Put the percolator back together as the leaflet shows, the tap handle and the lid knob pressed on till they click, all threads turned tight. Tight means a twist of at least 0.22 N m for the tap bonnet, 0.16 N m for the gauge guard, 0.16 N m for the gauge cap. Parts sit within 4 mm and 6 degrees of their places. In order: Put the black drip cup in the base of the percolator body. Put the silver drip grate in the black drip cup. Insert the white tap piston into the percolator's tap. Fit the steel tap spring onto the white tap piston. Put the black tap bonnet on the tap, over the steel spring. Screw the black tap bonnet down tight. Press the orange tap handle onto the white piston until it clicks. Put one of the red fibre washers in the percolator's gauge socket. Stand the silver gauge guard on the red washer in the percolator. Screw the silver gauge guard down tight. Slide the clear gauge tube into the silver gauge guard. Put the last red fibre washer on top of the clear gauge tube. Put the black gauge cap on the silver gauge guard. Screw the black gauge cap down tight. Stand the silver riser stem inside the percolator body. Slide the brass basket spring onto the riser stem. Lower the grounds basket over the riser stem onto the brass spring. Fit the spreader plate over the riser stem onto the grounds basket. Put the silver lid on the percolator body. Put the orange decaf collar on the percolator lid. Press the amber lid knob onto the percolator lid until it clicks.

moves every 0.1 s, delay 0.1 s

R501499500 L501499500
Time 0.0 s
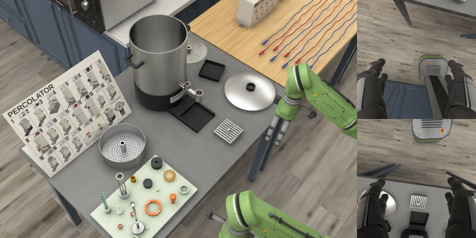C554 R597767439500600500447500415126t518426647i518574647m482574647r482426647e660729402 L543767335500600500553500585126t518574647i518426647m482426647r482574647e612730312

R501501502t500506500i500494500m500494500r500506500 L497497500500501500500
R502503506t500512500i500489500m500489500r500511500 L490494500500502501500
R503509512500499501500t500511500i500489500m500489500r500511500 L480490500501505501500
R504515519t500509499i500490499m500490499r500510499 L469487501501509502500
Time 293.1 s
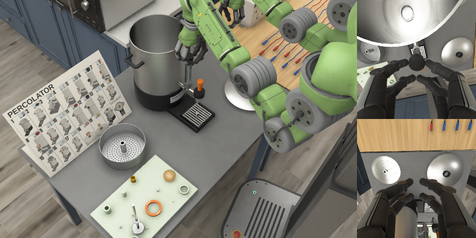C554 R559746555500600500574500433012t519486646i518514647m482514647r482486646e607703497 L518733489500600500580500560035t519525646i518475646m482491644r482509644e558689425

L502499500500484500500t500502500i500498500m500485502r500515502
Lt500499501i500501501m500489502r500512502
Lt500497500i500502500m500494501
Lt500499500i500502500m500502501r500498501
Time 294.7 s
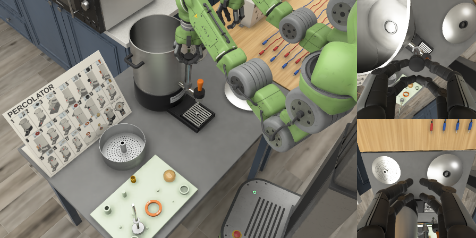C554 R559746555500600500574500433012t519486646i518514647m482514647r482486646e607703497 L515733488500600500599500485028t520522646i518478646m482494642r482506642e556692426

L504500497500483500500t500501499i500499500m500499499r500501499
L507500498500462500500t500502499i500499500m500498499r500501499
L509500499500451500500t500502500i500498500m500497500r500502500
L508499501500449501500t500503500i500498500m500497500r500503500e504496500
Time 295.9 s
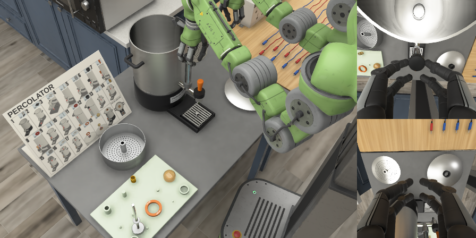C554 R559746555500600500574500433012t519486646i518514647m482514647r482486646e607703497 L519733489500600500567500574030t519523646i518477646m482487644r482513645e559688425

L494499494501548500500t500486495i500520493m500511495r500489495
L494499495501551500500t499488497i500516495m500505499r500494499
L493499496500552500500t499490497i500513496m500502500r500497500
L494499497500549500500t499493498i500509498m500501500r500499500e494502504
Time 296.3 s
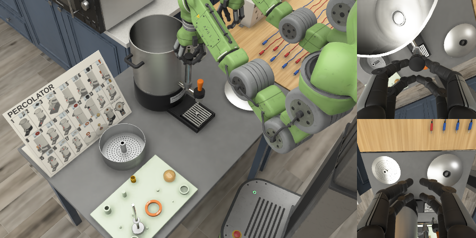C554 R559746555500600500574500433012t519486646i518514647m482514647r482486646e607703497 L516733488500600500599500517028t519522646i518478646m482494642r482506643e557691425

L496499498500531500500t500498499i500504499m500501499e496500504
L500500498500509500500t501500500i500500499m500501499r500500499e499499502
L504500498500482500500t500501500i500499500m500500499r500501499
L507500499500462500500t500502500i500499500m500499500r500502500
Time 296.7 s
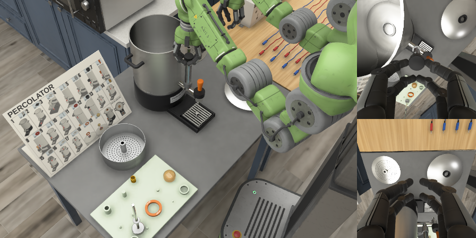C554 R559746555500600500574500433012t519486646i518514647m482514647r482486646e607703497 L515732488500600500599500484031t520523646i518477646m482493642r482507643e556692426

L508500500500452500500t500503500i500498500m500498500r500502500
L508499501500449500500t500504500i500497500m500496500r500504500e504495500
L508498502500449500500t500502500m500496500r500504500e503499501
L507499502500452500500t499499500i500499500m500488503r500512503e502501503
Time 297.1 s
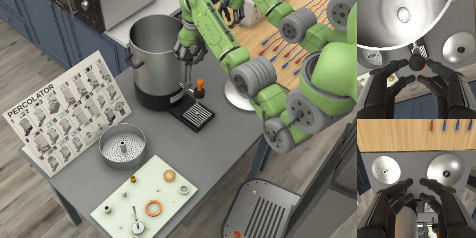C554 R559746555500600500574500433012t519486646i518514647m482514647r482486646e607703497 L518733488500600500587500550037t520527647i518474646m482490642r482510642e558688425

L504499501500469500500t499499500m500487503r500513503
Lm500488503r500512503
Lm500493502
Lm500496501r500504501
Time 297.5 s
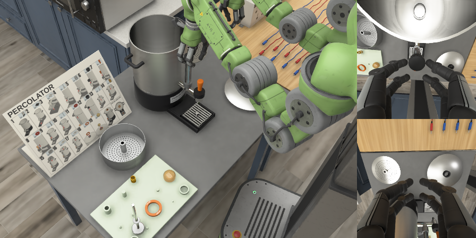C554 R559746555500600500574500433012t519486646i518514647m482514647r482486646e607703497 L519733489500600500563500577037t519526647i518473646m482477645r482523646e559688425

Lt500497500i500502500m500501501r500499501
Lt500495500i500504500m500504500r500496500
L501499499
Lt500501500i500504500m500505500r500495500
Lt500501500i500499500m500504500r500496500
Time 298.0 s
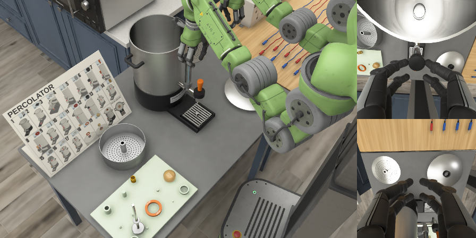C554 R559746555500600500574500433012t519486646i518514647m482514647r482486646e607703497 L519733489500600500564500577032t519524647i518476646m482478646r482522646e559688425

Lm500504500r500496500
Lm500504500r500495500
Lm500504500
Lm500504500r500496500
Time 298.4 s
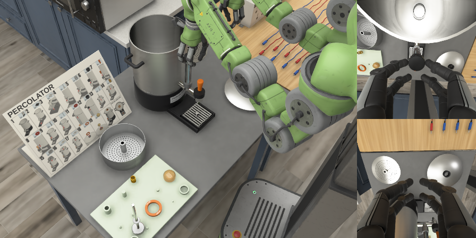C554 R559746555500600500574500433012t519486646i518514647m482514647r482486646e607703497 L519733489500600500564500577034t519525647i518475646m482483646r482517646e559688425

Lm500504500r500495500
Lm500504500
Lm500504500r500495500
Lm500504500r500495500
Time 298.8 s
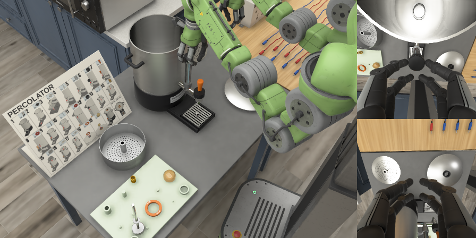C554 R559746555500600500574500433012t519486646i518514647m482514647r482486646e607703497 L519733489500600500564500577034t519525647i518475646m482487646r482512646e559688425

Lm500505500r500495500
Lm500505500r500495500
Lm500505500
Lt500492498i500509498m500508496r500491496
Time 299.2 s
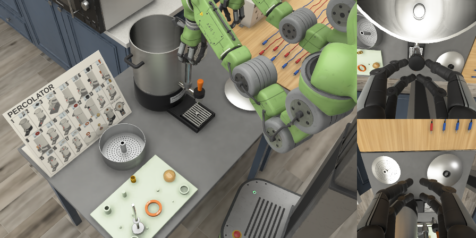C554 R559746555500600500574500433012t519486646i518514647m482514647r482486646e607703497 L519733489500600500564500577034t519525647i518475646m482492647r482507647e559688425

Lt500479492i500528489m500525484r500474484
Lt500497499i500503499m500505498r500495498
L500499498t500486495i500520493m500521490r500479489
Lt500474488i500536482m500535476r500464475
Lt500468483i500544474m500542466r500458465
L500499498500501500500i500543475r500458466
L500499497500507500500t499468484
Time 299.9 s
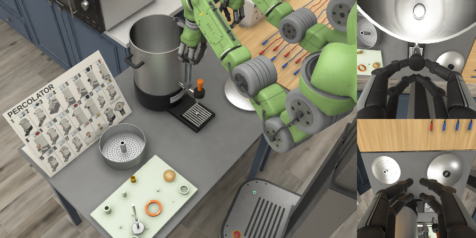C554 R559746555500600500574500433012t519486646i518514647m482514647r482486646e607703497 L519733489500600500564500577027t519521646i518478646m482495646r482504646e559688425

L499498496500515501500
L498499496501519501500
L498498496501520500500
L498498496500520500500
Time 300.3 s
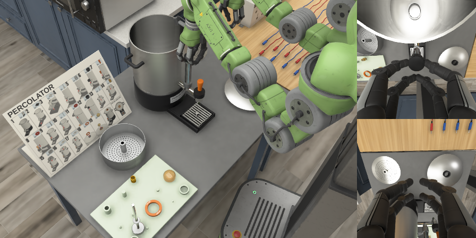C554 R559746555500600500574500433012t519486646i518514647m482514647r482486646e607703497 L519733489500600500575500566027t519521646i518478646m482495646r482504646e559689425

L498499496500520500500
L498499497500516500500
L501499498500498500500
hold
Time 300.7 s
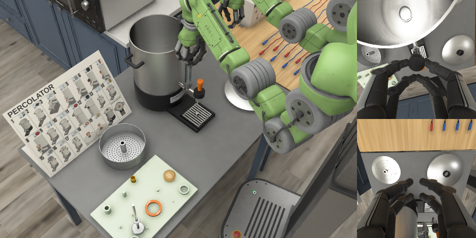C554 R559746555500600500574500433012t519486646i518514647m482514647r482486646e607703497 L517733488500600500589500545026t520521646i518478646m482495646r482504646e558690425

hold
hold
hold
L501499497500506500500
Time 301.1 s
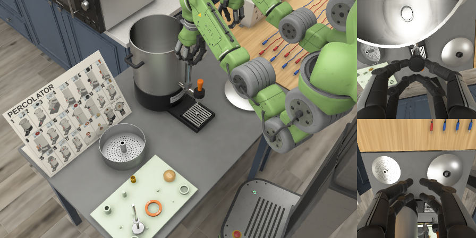C554 R559746555500600500574500433012t519486646i518514647m482514647r482486646e607703497 L518733489500600500586500551026t519521646i518479645m482495646r482504646e558690425

L500499496500512500500
L499499496500516500500
L499499496500517500500
L499499496500517500500
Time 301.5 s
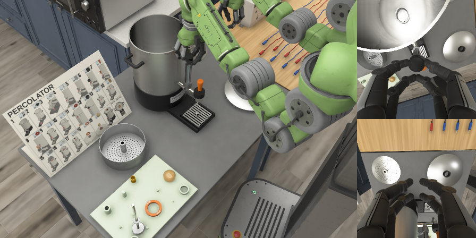C554 R559746555500600500574500433012t519486646i518514647m482514647r482486646e607703497 L517733489500600500593500536026t520521646i518479645m482495646r482504646e558690425

L499499495500516500500
L500499495500512500500
Lt498471485i501543475
L501499493
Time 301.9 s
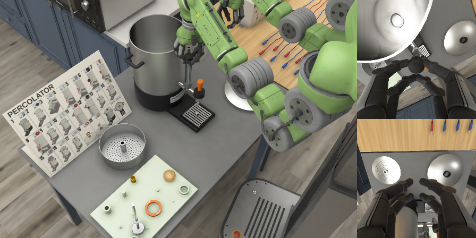C554 R559747556500600500574500433012t519486646i518514647m482514647r482486646e607703497 L516733489500600500598500519024t520519645i518479645m482495646r482504646e557691426

hold
L501498496500500500500i501542475
Li501542475
Li502542475
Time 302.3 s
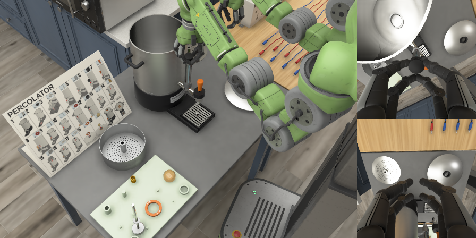C554 R559746555500600500574500433012t519486646i518514647m482514647r482486646e608703497 L516733489500600500598500519024t520519645i518479645m482495646r482504646e557691426

Li502542475
Lt499475488i502537480m500537473r500463473
Lt499489496i501517494m500517491r500482491
Lt500501500i500500501m500499500r500501500
Li500499500m500498500r500502500
Lt500501500i500499500m500497500r500503500
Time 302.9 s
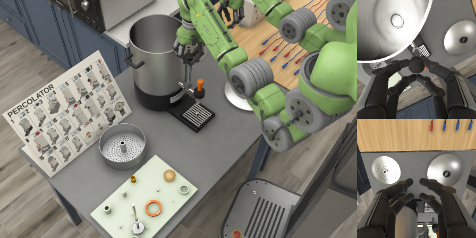C554 R559746555500600500574500433012t519486646i518514647m482514647r482486646e607703497 L516732489500600500598500519026t520521646i518478646m482494646r482505647e557691426

Lt500501499i500499499r500503499
L501500498t499503500i500497500m500495500r500505500
Lt499510500i500491500m500485500r500515500
Lt498510500i500491500m500482500r500519500
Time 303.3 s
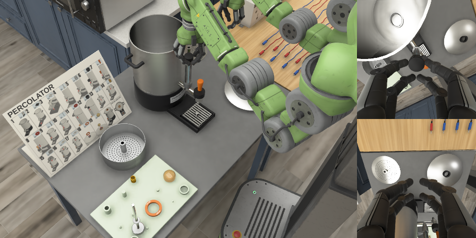C554 R559746555500600500574500433012t519486646i518514647m482514647r482486646e607703497 L516732488500600500598500519033t520524646i518475646m482491646r482509646e557691426

Lt499505500i500495500r500515500
Lt499499500i500500501
Lt500496500i500503500
Lt500496500i500504500
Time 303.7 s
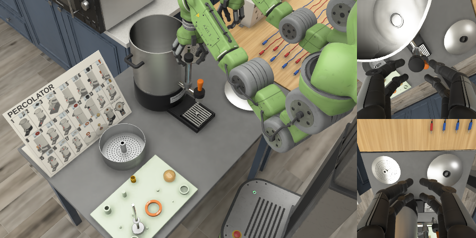C554 R559746555500600500574500433012t519486646i518514647m482514647r482486646e607703497 L516732489500600500598500519048t519532646i518468646m482474646r482527646e557691426

Lt500497501i500504500
hold
hold
L501493497
L500485495t500498500i500502500m500501500r500499500
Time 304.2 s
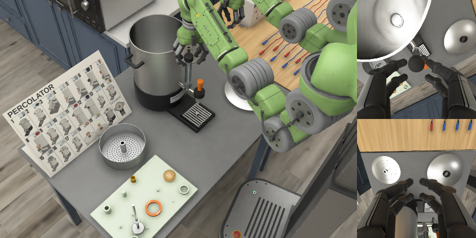C554 R559746555500600500574500433012t519486646i518514647m482514647r482486646e607703497 L516732489500600500598500519039t518527647i518473647m482473646r482528646e557691426

L497482491t500494500i500505500m500504500r500496500
L493485488501500500500i500505500
L485491479502500500500t500495500i500505500m500504500r500496500
L477495469503501500500m500504501r500496501
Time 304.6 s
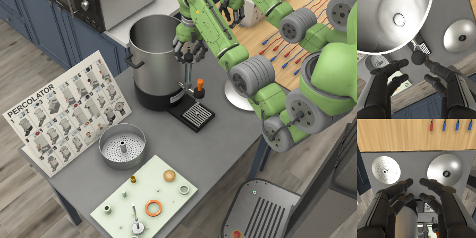C554 R559746555500600500574500433012t519486646i518514647m482514647r482486646e607703497 L515727486500600501598500519030t518523647i518476647m482475646r482525646e557687424

L471501459504501501500t500497499i500503499m500502500r500498500
Re499499501 L468505454504500501500t500491497i500512496m500511497r500489497e492517474
L469508450505500501500t500501500i500501500m500502500r500498500
L471510449505501501500t500503501i500498501
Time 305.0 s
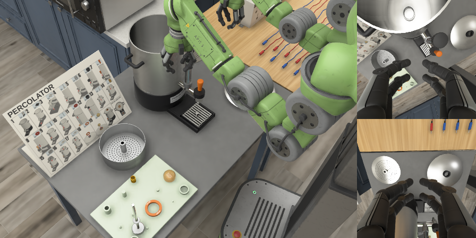C554 R559746555500600500574500433012t519486646i518514647m482514647r482486646e607703497 L504727472499600506598500518019t518517646i518482645m482480646r482520646e555691415

L474511448506501501500
L477514448506500501500
L480515446505500501500
L482515446505501501500
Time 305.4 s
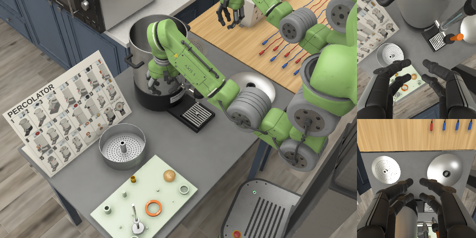C554 R559746555500600500574500433012t519486646i518514647m482514647r482486646e607703497 L493731451498599515598500517023t518520647i518481646m482481647r482520647e554699402

L484514446505501501500
L486514445505501501500
L488514444504501501500
L489513444503501501500
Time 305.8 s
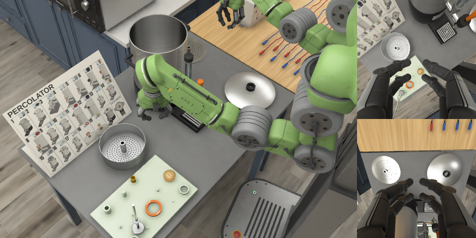C554 R559746555500600500574500433012t519486646i518514647m482514647r482486646e607703498 L486737429497597523599500516024t518520647i518481646m482481647r482520647e556705392

L490512443502500501500
L491510443501500501500
L492509443501501501500
L492509443501501500500
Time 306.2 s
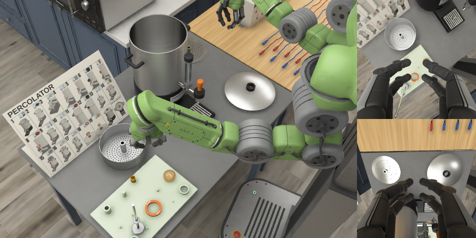C554 R559746555500600500574500433012t519486646i518514647m482514647r482486646e607703498 L481742406496596527599500515024t518520647i518481646m482481647r482520647e557708384

L492510444
L491509444
L491509444
L490509444
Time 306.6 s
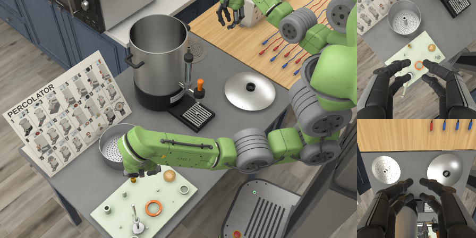C554 R559746555500600500574500433012t519486646i518514647m482514647r482486646e607703498 L478747383496596529599500514024t518520647i518480646m482481647r482520647e553708376

L491510448499501501500
L492510454
L494510466
L496510478498499500500
